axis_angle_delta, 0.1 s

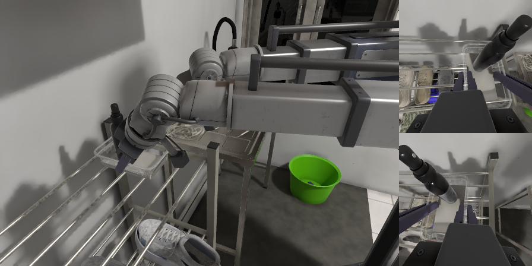R 710 -238 1020, 56 -21 -80, -56 -81 -18, 7. L 765 -166 1019, 39 -45 -81, -56 -81 18, 8. Camera 690 312 1387, -16 -83 -54, -98 20 -1

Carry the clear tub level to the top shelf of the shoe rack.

right position: 1.3 2.2 0.0; rotation: -0.19 0.74 0.65 0.2; gripper: 0.5
left position: 1.2 2.2 0.0; rotation: 0.74 -0.44 -0.51 0.1; gripper: 0.8
